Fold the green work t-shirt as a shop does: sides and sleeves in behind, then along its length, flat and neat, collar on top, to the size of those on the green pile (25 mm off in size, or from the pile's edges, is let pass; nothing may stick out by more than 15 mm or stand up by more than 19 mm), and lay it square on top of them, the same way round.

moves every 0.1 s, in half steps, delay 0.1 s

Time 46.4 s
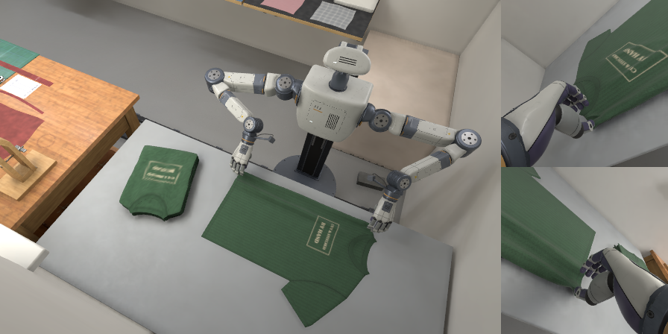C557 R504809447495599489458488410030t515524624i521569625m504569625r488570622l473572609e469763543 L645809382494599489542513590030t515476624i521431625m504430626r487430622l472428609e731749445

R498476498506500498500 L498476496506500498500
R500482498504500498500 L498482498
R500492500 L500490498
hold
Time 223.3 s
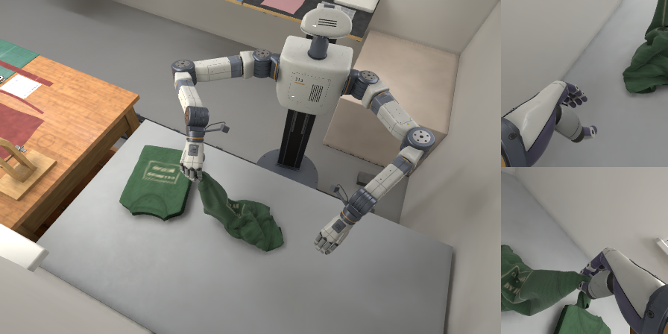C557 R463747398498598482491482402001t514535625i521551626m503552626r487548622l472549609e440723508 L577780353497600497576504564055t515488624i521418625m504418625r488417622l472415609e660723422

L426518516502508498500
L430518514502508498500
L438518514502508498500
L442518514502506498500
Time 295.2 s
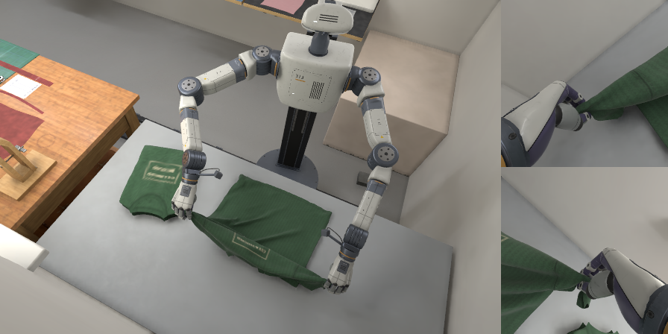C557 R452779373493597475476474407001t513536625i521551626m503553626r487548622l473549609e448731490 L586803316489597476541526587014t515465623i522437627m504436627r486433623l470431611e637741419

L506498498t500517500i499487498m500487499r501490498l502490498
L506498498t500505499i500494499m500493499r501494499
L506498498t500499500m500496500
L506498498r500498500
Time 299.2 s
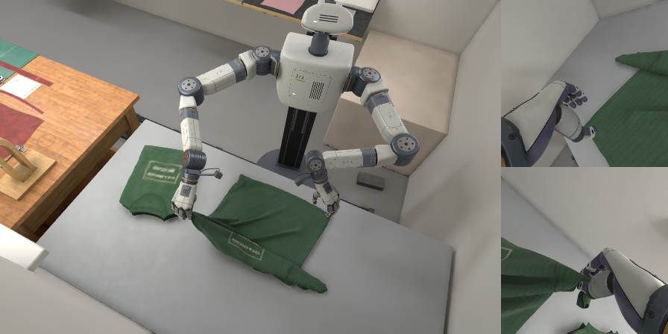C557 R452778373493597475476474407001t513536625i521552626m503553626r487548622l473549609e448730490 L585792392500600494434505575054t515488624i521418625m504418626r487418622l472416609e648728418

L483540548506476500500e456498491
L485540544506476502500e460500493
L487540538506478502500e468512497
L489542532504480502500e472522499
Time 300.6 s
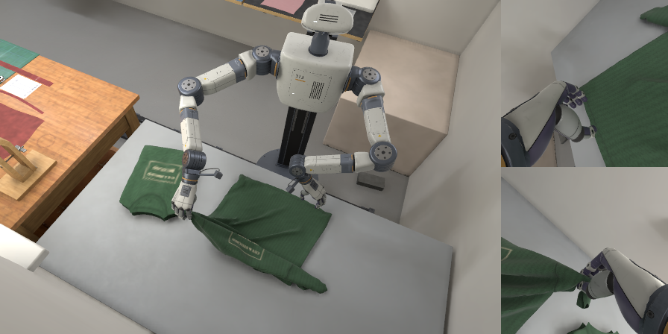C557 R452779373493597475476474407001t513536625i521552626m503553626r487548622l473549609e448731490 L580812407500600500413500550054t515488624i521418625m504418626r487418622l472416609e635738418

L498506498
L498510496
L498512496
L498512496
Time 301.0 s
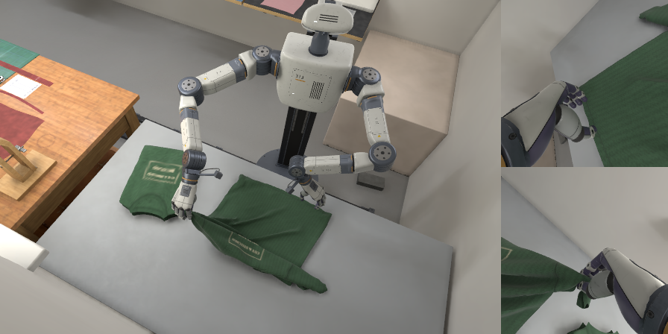C557 R452779373493597475476474407001t513536625i521552626m503553626r487548622l473549609e448731490 L580813406500600500413500550054t515488624i521418625m504418626r487418622l472416609e635739418

L498512496
L500510496
L500510496
L498510496
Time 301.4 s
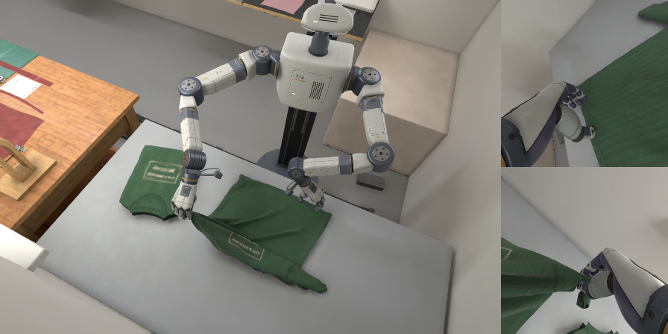C557 R452779373493597475476474407001t513536625i521552626m503553626r487548622l473549609e448731490 L579816405500600500413500550054t515488624i521418625m504418626r487418622l472416609e634740418

L498512496
L498510496
L500508498
L500508500
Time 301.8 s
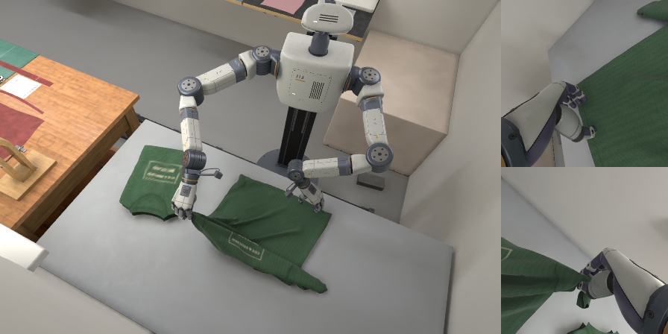C557 R452779373493597475476474407001t513536625i521552626m503553626r487548622l473549609e448731490 L579818404500600500413500550054t515488624i521418625m504418626r487418622l472416609e633741419

L500512500
L500512500
L500512500
L500512500
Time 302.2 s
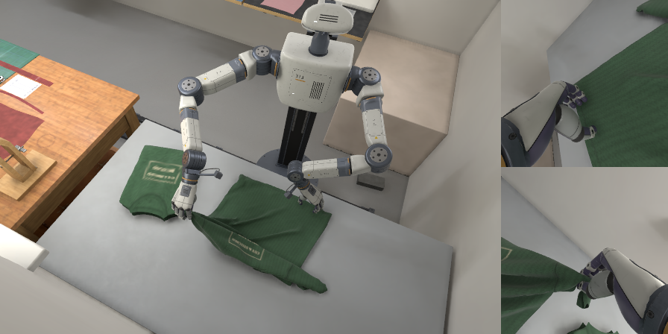C557 R452779373493597475476474407001t513536625i521552626m503553626r487548622l473549609e448731490 L579820404500600500413500550054t515488624i521418625m504418626r487418622l472416609e633742419

L498512500
L498510500
L500500500
hold
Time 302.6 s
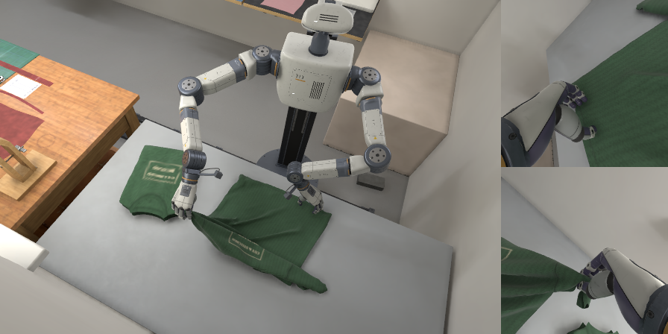C557 R452778373493597475476474407001t513536625i521552626m503553626r487548622l473549609e448731490 L579821404500600500413500550054t515487624i521418625m504418625r487418622l472416609e633743419

Lm500501500
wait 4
L500502500
L500504500
hold
L498506500
hold
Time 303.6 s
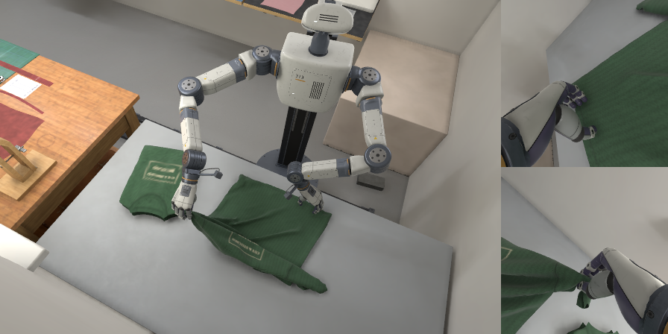C557 R452778373493597475476474407001t513536625i521552626m503553626r487548622l473549609e448731490 L579821404500600500413500550054t515488624i521419625m504419625r487418622l472416609e633743419

hold
Li500501500
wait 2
Lt500495500i500505500m500505500r500505500l500506500
L500506500
Li500505500r500505500l500506500
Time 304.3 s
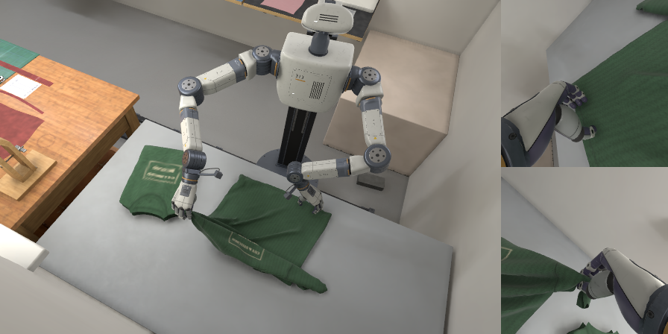C557 R452778373493597475476474407001t513536625i521552626m503553626r487548622l473549609e448731490 L579821404500600500413500550049t515485624i521421625m504422625r488422622l472421609e633743419

Lt500496500i500505500m500504500r500505500l500506500
L500506502t500496500i500505500m500504500r500505500l500506500
Lt500496500i500505500m500504500r500505500l500506500
Lt500496500i500505500m500504500r500505500l500506500
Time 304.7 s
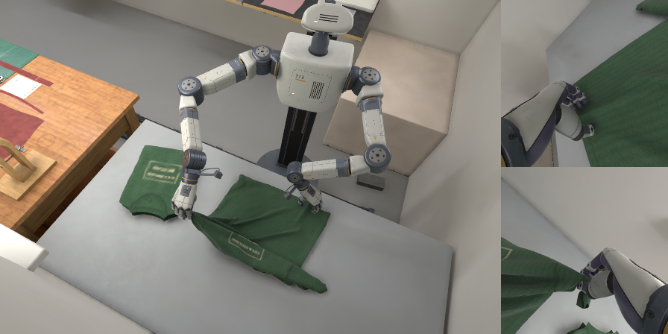C557 R452778373493597475476474407001t513536625i521552626m503553626r487548622l473549609e448731490 L579821404500600500413500550041t515482624i521426625m504426625r488427622l472428609e633743419

Lt500495500i500505500m500504500r500505500l500505500
Li500505500m500504501r500506500l501505500
Lt500495500i500505500m500504501r500506500l501505500
Lt500495500i500505500m500504500r500506500l500505500
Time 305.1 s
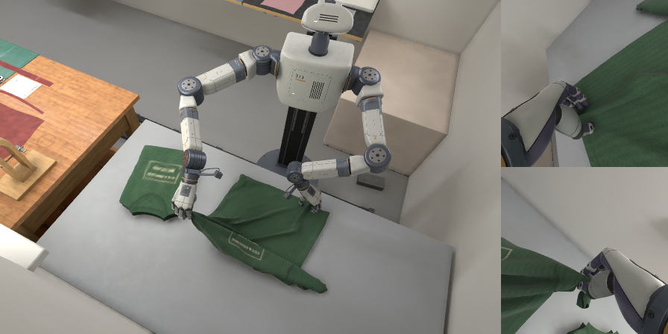C557 R452778373493597475476474407001t513536625i521552626m503553626r487548622l473549609e448731490 L579821404500600500413500550032t515479625i521431625m504431625r488434622l473434609e633743419

Lt500495500i500505500m500505500r500506500l500504500
Lt500494500i500505500m500505500r500506500l500504500
Lt500494500i500505500m500504500r500506500l500505500
Lt500494500i500505500m500504500r500506500
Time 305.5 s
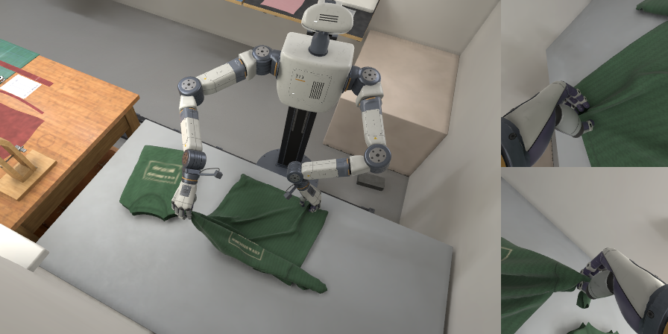C557 R452778373493597475476474407001t513536625i521552626m503553626r487548622l473549609e448731490 L579821404500600500413500550022t515474625i521437625m504437625r488442622l472440609e633743419

Lt500493499i500505500m500504500r500506500l500505500
Lt500493499i500505500m500504500r500506500l500505500
Lt500493499i500505500m500505500r500506500l500505500
L500506500i500505500m500505500r500506499l500505500
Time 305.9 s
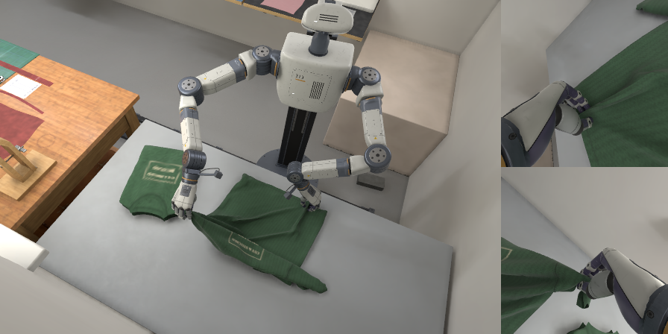C557 R452778373493597475476474407001t513536625i521552626m503553626r487548622l473549609e448731490 L579821404500600500413500550011t515468624i521443626m504441625r487449622l472446609e633743419

Lt500495500i500505500m500505500l500505500
Lt500495500i500506500m500505500
Lt500495500i500506499m500505500r500501500
Lt500494500i500507499m500505500
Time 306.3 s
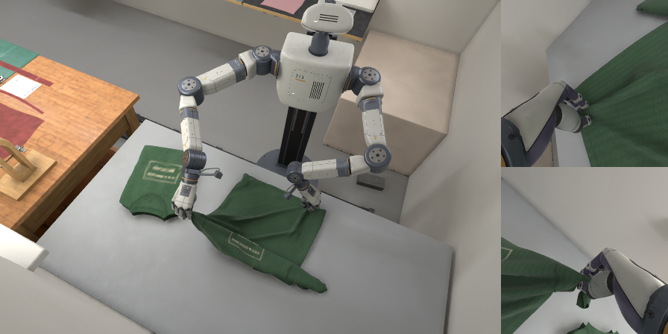C557 R452778373493597475476474407001t513536625i521552626m503553626r487548622l473549609e448731490 L579821404500600500413500550003t515465625i521448626m504447625r487453621l472451609e633743419

Lm500505500
Lt500497499i500502499m500506499
L500506502t501486495i499508497m500504498
Lt503469487i498516493m501508495
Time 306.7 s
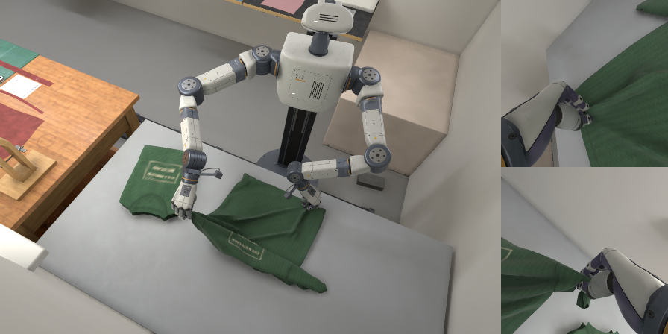C557 R452778373493597475476474407001t513536625i521552626m503553626r487548622l473549609e448731490 L579821404500600500413500550001t515466626i521450625m504450626r487453622l472451609e633743419

Lt505456477i497523488m501511493
Lt506454475i497524488
Li495523488m501512493
hold
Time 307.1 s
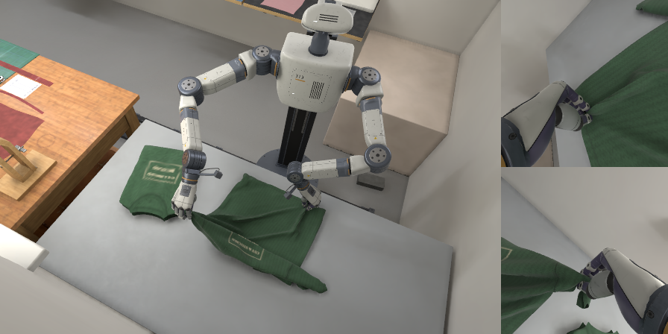C557 R452778373493597475476474407001t513536625i521552626m503553626r487548622l473549609e448731490 L579821404499600500413500550000t515463625i521449626m502450625r487453622l472451609e633743419

L502506500t506455475i497526487
hold
hold
hold
L502508500
hold
L502506500
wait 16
R500494498 L502490498500502498500
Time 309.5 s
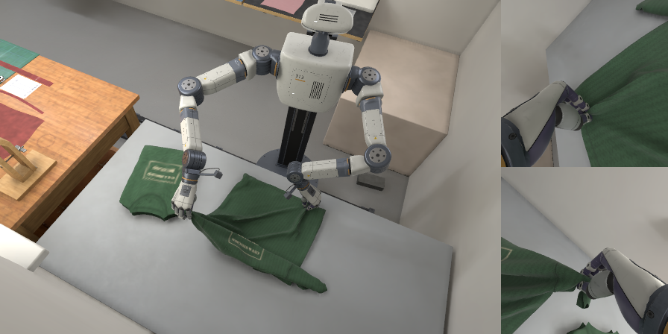C557 R452778373493597475476474407001t513536625i521552626m503553626r487548622l473549609e448731490 L579821404499600500413500550000t515463625i521449626m504449625r487453622l472451609e633743419

R500486498 L502474496498506496500
R500478500498500500500 L502460492498508496500
R500476502 L502454490498508498500
R500474502498498500500 L504448488496508498500
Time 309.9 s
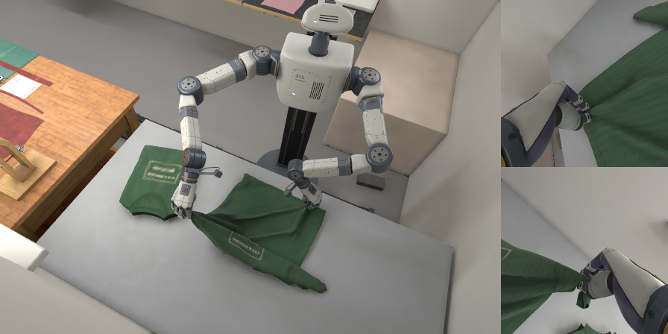C557 R452775373493596474476473407001t513536625i521552626m503553626r487548622l473549609e448729490 L579814403501600499416502554000t515463625i521449626m504449625r487453622l472451609e634739418

R502472500498498500500 L506444486496510496500
R502470500496498500500 L503442482496510496500e512458494
R502470500 L503440478496512496500e510452494
R500468500 L505436474496512496500e508436494
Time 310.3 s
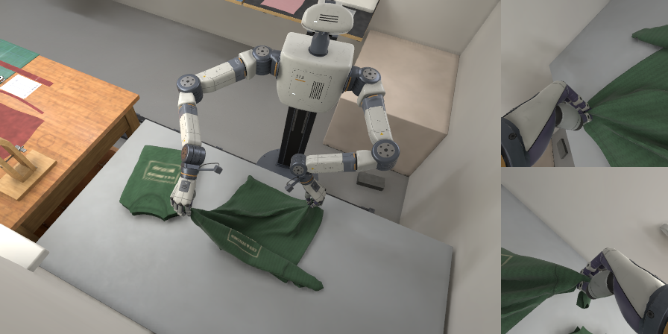C557 R452769373493596472477471407001t514536625i521552626m503553626r487548622l473549609e447728491 L580802399503600495420505560000t515463625i521449626m504449625r487453622l472451609e636731417

R500468500498498500500 L507434472496512496500e508430496
R500464500496498500500e496490502 L507432470496512496500e506428498
R502464502e496488504 L507434468496512496500e508424502
R502464502498500502500e498488506 L507432464496514496500m501513493e512430506
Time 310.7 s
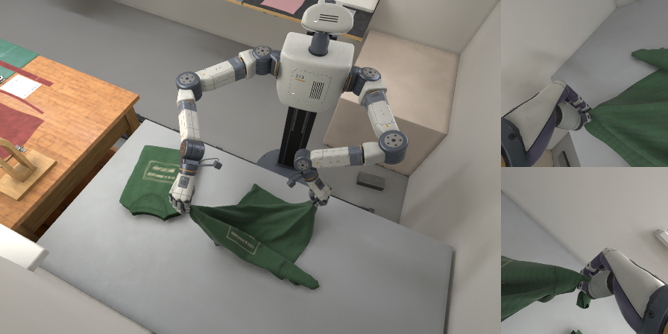C557 R453762373493595471478470407001t514536625i521552626m503553626r487548622l473549609e447725492 L582789393506600492426509566000t515463625i521448626m504449625r487453622l472451609e638717417

R502460500496498502500e498486502 L507428460494514496500
R504464500e498486504 L509430460494514494500
R504462500496498500500 L509430456494514494500
R504460500 L509432454494514496500m496513493
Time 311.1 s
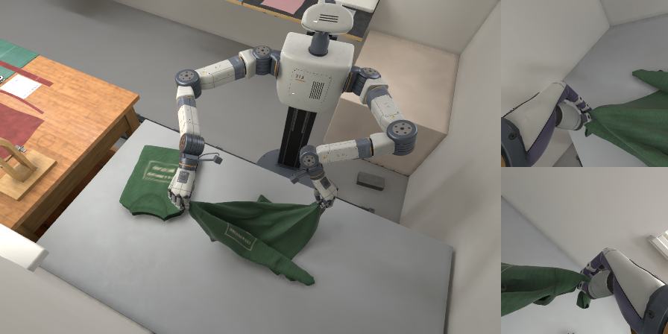C557 R453754373492595468479467408001t514536625i521552626m503553626r487548622l473549609e446722492 L583775384508599488433514573000t516463625i521449626m509449626r487453622l472451609e641706418

R502460502496498500500 L509430454494514496500
R502458500 L509430452494514496500
R502460502496498500500 L509432452494514496500
R504460500 L509434450494514496500e514466512
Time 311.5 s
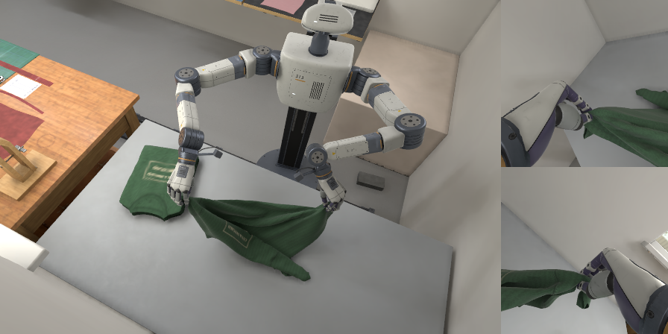C557 R454746373493594466480465408001t514536625i521552626m503553626r487548622l473549609e446720493 L585760374509598483441519579000t516463625i521449626m509449626r487453622l472451609e645700420

R504462502498498500500 L509436450494514494500e512466512
R504460500496498500500 L509436450494514496500e510470512
R504462502 L509438450494514496500
R504464502496500500500 L509440450494514496500
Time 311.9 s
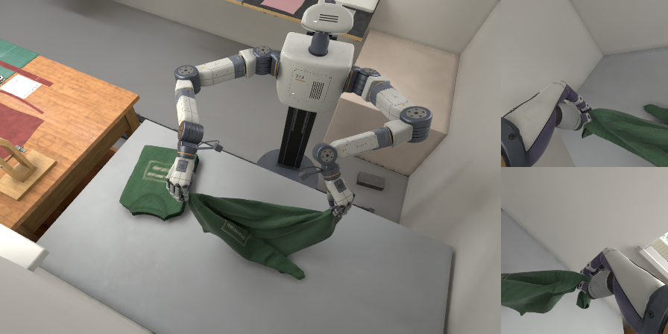C557 R454738373493593464481463409001t514536625i521552626m503553626r487548622l473549609e446718493 L587747364510597478450524583000t516463625i521449626m509449626r487453622l472451609e647694423

R504462502496498502500 L507442450494514496500
R504464500 L507444450496514496500
R504466500498498500500 L507446452496512496500
R504468500 L505450452494512496500
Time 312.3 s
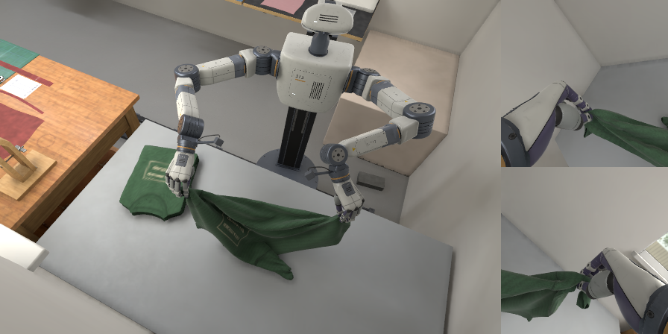C557 R455731373493592462483461410001t514536625i521552626m503553627r487548622l473549609e446716493 L588736353511596475459527587000t516463625i521449626m509449626r487453622l472451609e648691424

R504468502496500500500 L503452454494512496500
R504470502 L503454456494512498500
R502474502498498500500e500482504 L503458460496510498500
R502474502498498500500e502482498 L503464462496510498500
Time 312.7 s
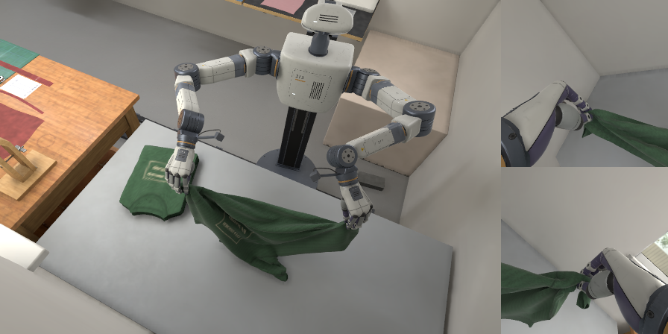C557 R456725373493591460483459410001t514536625i521552626m503553627r487548622l473549609e447713493 L589726344511595471467531589000t516463625i521449626m509449626r487453622l472451609e647690424

R502474502 L501468464496508496500
R504480500498500500500 L501470466496508498500
R502480500 L501474470496508498500
L501484482
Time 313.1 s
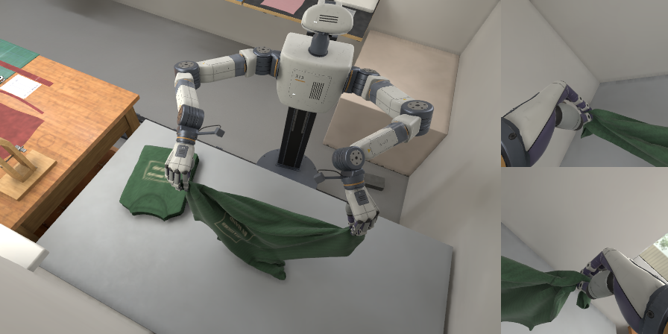C557 R457720373493591459484458411001t514536625i521552626m503553627r487548622l473549609e447711493 L589720337511594468472534590000t516463625i521449626m509449626r487453622l472451609e645689424

hold
R500500500
R500500500
hold
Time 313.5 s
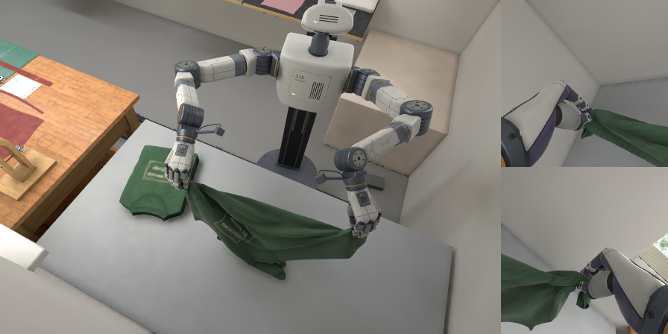C557 R457720373493591459483458411001t514536625i521552626m503553627r487548622l473549609e447711493 L589719336511594468473534590000t516463625i521449626m509449626r487453622l472451609e644689424

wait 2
L500500500
hold
L500502500
hold
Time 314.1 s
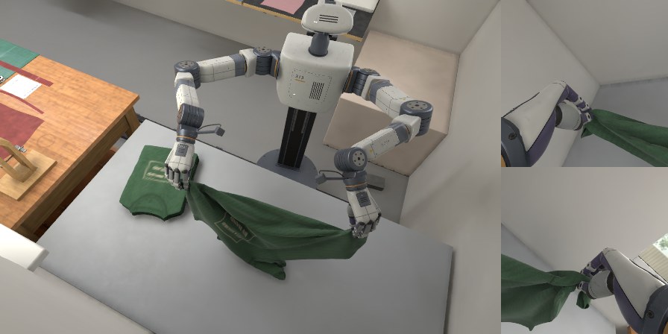C557 R457720373493591459483458411001t514536625i521552626m503553627r487548622l473549609e447711493 L589720336511594467473534590000t516463625i521449626m509449626r487453622l472451609e644689424

hold
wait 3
R500496500e498496502 L500494500e500492500
R500486500e498488502 L500486500e500484500
R500474502e500476502 L500474500e500474500
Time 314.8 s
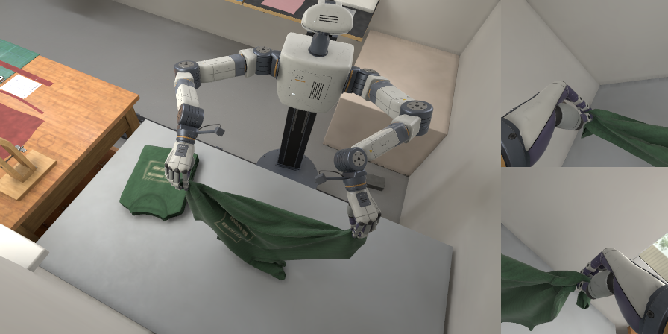C557 R457719373493591459483458411001t514536625i521552626m503553627r487548622l473549609e447710493 L589719336511594468473534590000t516463625i521449626m509449626r487453622l472451609e644688424

R500464502e500466502 L500464502e500466500
R500452502e500456500 L502452502e500456500
R500442500e502452498 L500444502e500450502
R502444500e502452498 L500444500e498452500
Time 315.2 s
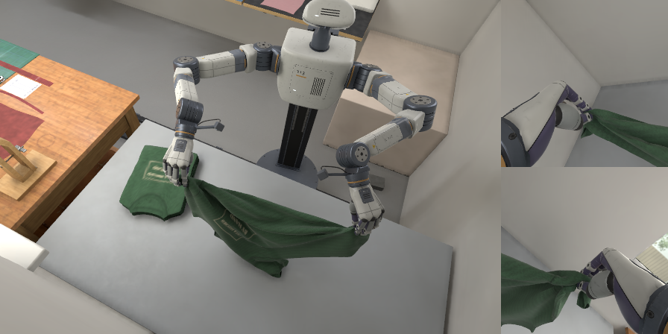C557 R456711374493591459483458411001t514536625i521552626m503553627r487548622l473549609e447702492 L589711336511594468473534590000t516463625i521449626m509449626r487453622l472451609e644679424

R502452500e500454500 L500452500e500456500
R500456500e498454502 L502456500e500456500
R498458500e498458502 L502460500e502456500
R498454500e500456502 L500454500e500454500
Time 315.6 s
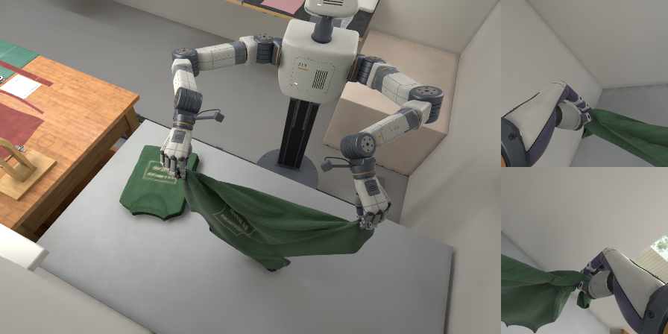C557 R457701373493591459483458411001t514536625i521552626m503553627r487548622l473549609e447692492 L589701336511594468473534590000t516463625i521449626m509449626r487453622l472451609e644670424

R500454502e500454502 L500452500e500454500
R502452500e500454502 L500452502e500454500
R500458500e498456502 L500458502e500456500
R500458500e500458502 L500458500e500456500
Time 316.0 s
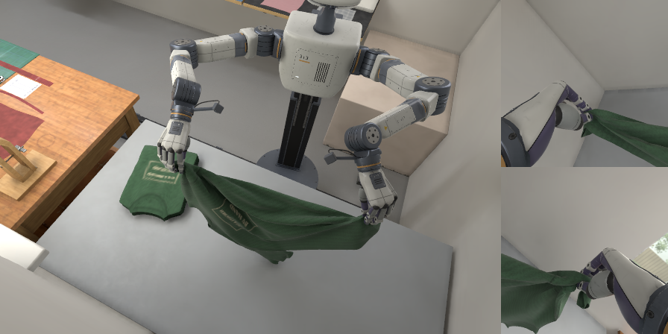C557 R457692373493591459483458411001t514536625i521552626m503553627r487548622l473549609e447683492 L589691336511594468473534590000t516463625i521449626m509449626r487453622l472451609e644661424

R500458502e498458502 L500458500e500458500
R500454500e500458500 L500456500e500456500
R500454500e500456500 L500454500e500456500
R500456500e500456500 L500456500e500456500
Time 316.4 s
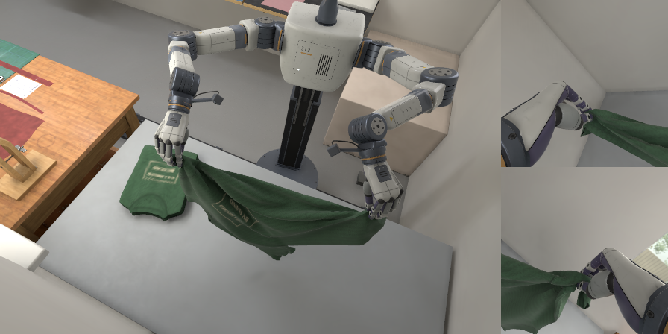C557 R457683373493591459483458411001t514536625i521552626m503553627r487548622l473549609e447674492 L589683336511594468473534590000t516463625i521449626m509449626r487453622l472451609e644652424

R500456502e498456502 L500456500e500456500
R500458500e498456502 L500460500e502456500
R500466500e498458504 L500466502e502458498
R500480500e498472504 L500480502e502472500
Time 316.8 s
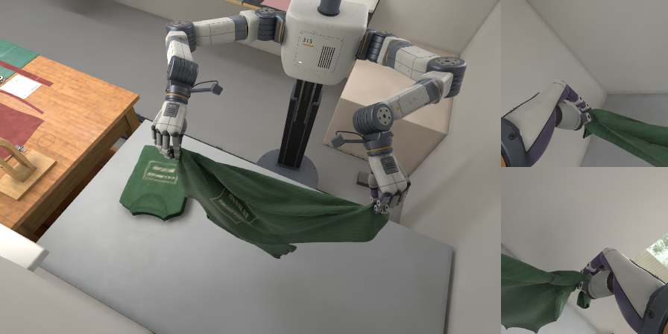C557 R457674373493591459483458411001t514536625i521552626m503553627r487548622l473549609e447665492 L589674336511594467473534590000t516463625i521449626m509449626r487453622l472451609e644643424

L502490500
hold
hold
hold
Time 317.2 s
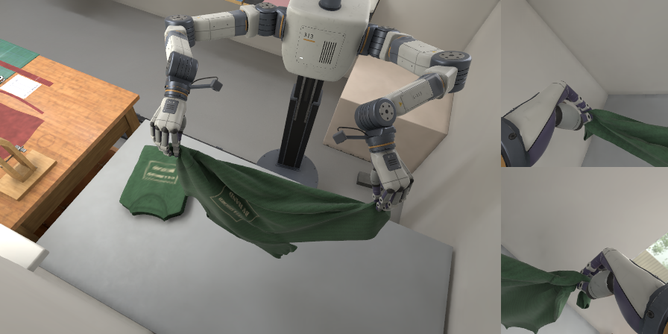C557 R457673373493591459483458411001t514536625i521552626m503553627r487548622l473549609e447664493 L589672336511594468473534590000t516463625i521449626m509449626r487453622l472451609e645641424

hold
hold
hold
hold
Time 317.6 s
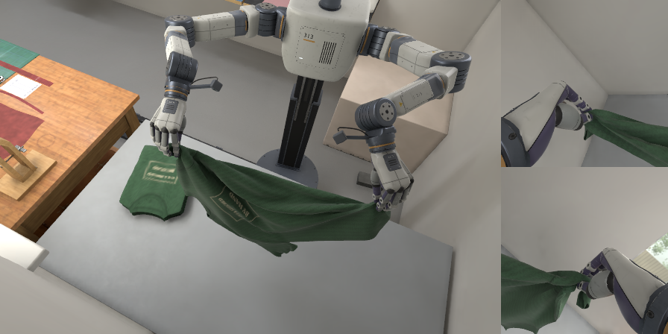C557 R457672373493591459483458411001t514536625i521552626m503553627r487548622l473549609e447664493 L589672336511594467473534590000t516463625i521449626m509449626r487453622l472451609e645641424

B500505500
B502515500
B505529500
R512496496500498502500 B508542500
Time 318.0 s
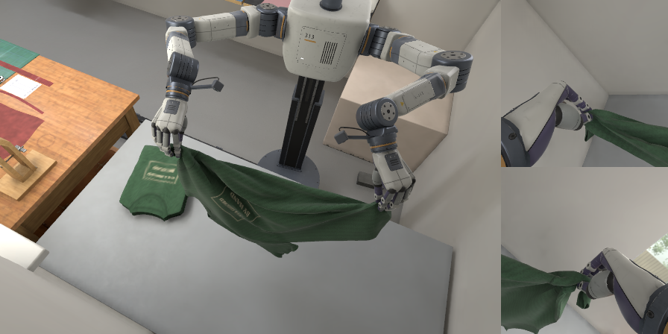C557 R460673372493591459483458411001t514536625i521552626m503553627r487548622l472549609e452664490 L592671335511594467473535590000t516463625i521448626m509449626r487453622l472451609e650641422

B509552500
R514498492500500502500 B510560500
R508498498 B511563500
B511563500
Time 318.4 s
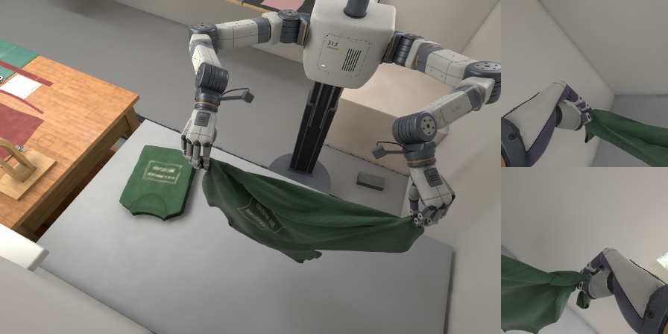C557 R484672360492591459484458411001t514536625i521552626m503553627r487548622l473549609e474664480 L617672323511594468473534590000t516463625i521448626m509449626r487453622l472451609e672641411

B510559500
B509552500
B507543500
B505531500
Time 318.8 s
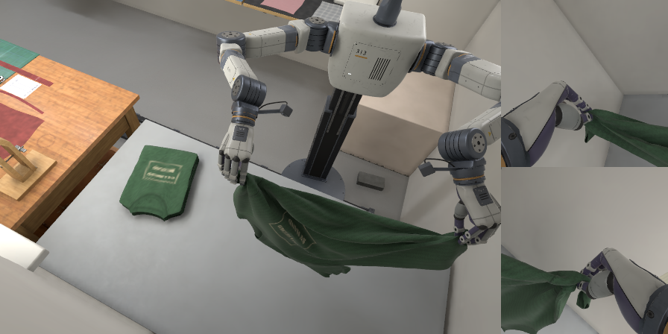C557 R505672351492591459484458411001t514536625i521552626m503553627r487548622l473549609e495664470 L638672313510594468473534590000t516463625i521448626m509449626r487453622l472451609e692641402

B504518501
B501506496
B499500483
B500498464
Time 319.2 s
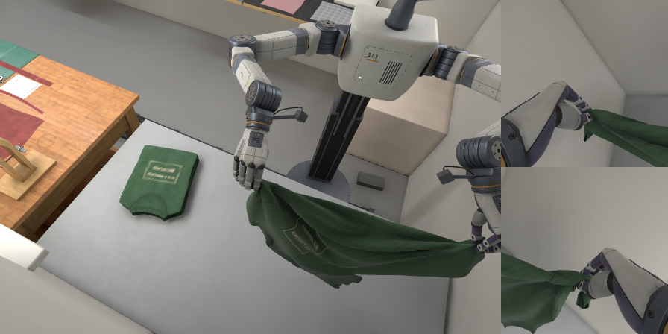C557 R507672351491591459483458411001t514536625i521552626m503553627r487548622l473549609e498664471 L639673311510594468475534591000t516463625i521448626m509449626r487453622l472451609e695641399

L490496506 B501499450
B500500444
B499501449
B500501462
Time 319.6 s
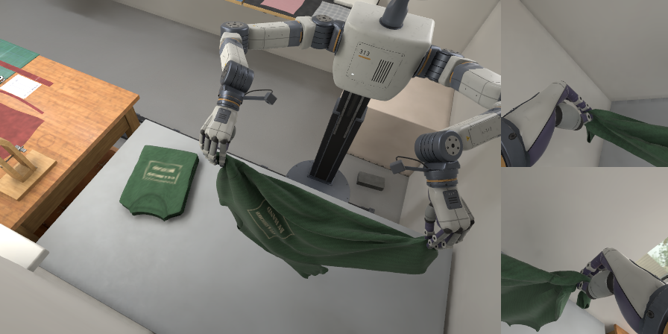C557 R483673372486591460469458415001t513536625i521552626m503553627r487548622l473549609e494664492 L607672313505594466489534593000t516463625i521448626m509449626r487453622l472451609e677641391

B501501482
hold
hold
hold
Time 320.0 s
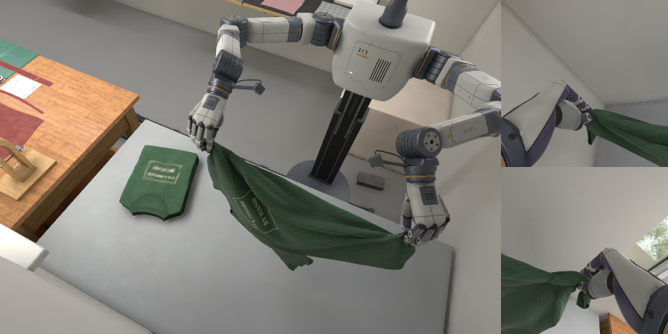C557 R480672377484591461467458416001t513536625i521552626m503553627r487548622l473549609e493664496 L602672314504594466491534594000t516463625i521448626m509449626r487453622l472451609e673641389

hold
hold
hold
hold
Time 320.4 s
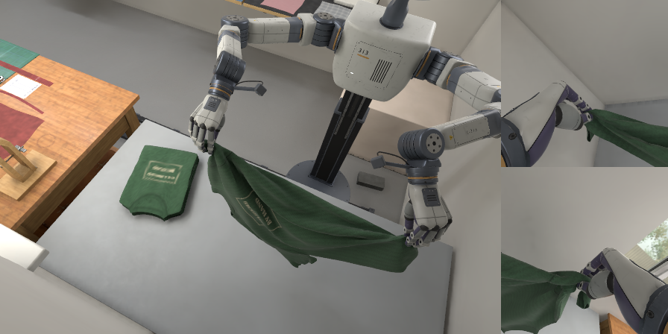C557 R479672377484591461467458416001t513536625i521552626m503553627r487548622l473549609e493664495 L602672314504594466491534594000t516463625i521448626m509449626r487453622l472451609e674641389

hold
hold
hold
hold
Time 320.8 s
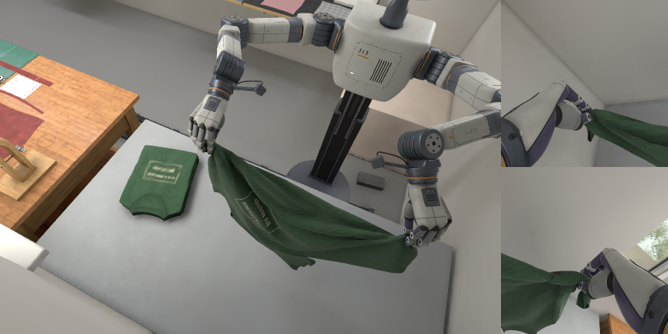C557 R480672376484591461467458416001t513536625i521552626m503553627r487548622l473549609e493664495 L602672313504594466491534594000t516463625i521448626m509449626r487453622l472451609e674641389

R500500502
hold
hold
hold
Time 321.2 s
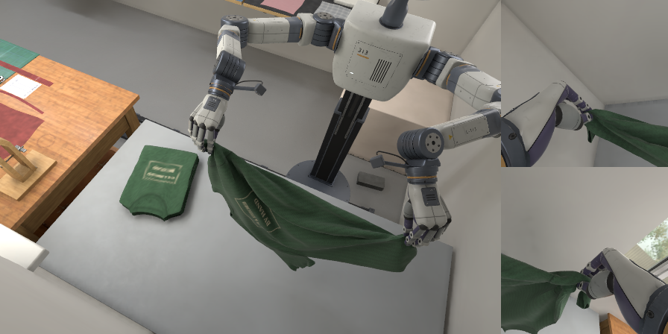C557 R479672377484591461467458416001t513536625i521552626m503553627r487548622l473549609e493664495 L602672314504594466491534594000t516463625i521448626m509449626r487453622l472451609e673641389

hold
hold
hold
hold
